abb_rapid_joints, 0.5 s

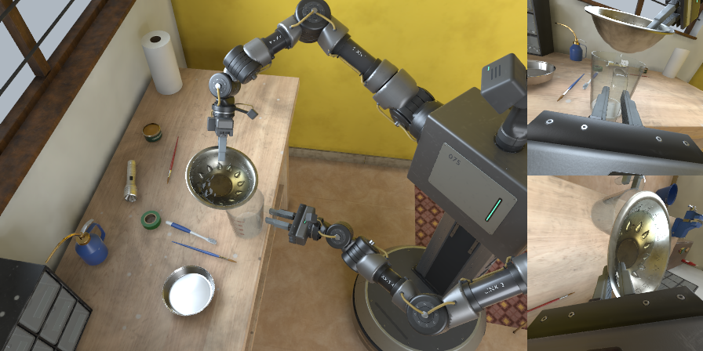R joints -27 119 14 89 -34 39 149, 561 -520 1103, 42 40 -81, 28 79 54, 13. L joints 54 -12 -92 78 21 -30 -130, 522 -326 979, 57 -82 -6, -82 -57 0, 22. Torso joints 723. Camera 875 263 2104, -30 -52 -80, -83 56 -6
T_ROB_R: MoveAbsJ [-26.5,119.4,14.1,88.9,-34.3,38.8,149.3], vmax, fine, tool0;
T_ROB_R: g_MoveTo 12.8;
T_ROB_L: MoveAbsJ [54.3,-12.2,-91.8,77.9,21.0,-29.9,-129.9], vmax, fine, tool0;
T_ROB_L: g_MoveTo 21.6;
Set_torso [722.7];

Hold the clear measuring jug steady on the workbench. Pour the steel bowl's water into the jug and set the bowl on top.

T_ROB_R: MoveAbsJ [-18.9,119.2,11.6,98.2,-36.4,24.6,146.3], vmax, fine, tool0;
T_ROB_R: g_MoveTo 0.1;
T_ROB_L: MoveAbsJ [54.3,-12.1,-91.8,78.1,21.2,-30.0,-130.0], vmax, fine, tool0;
T_ROB_L: g_MoveTo 0.1;
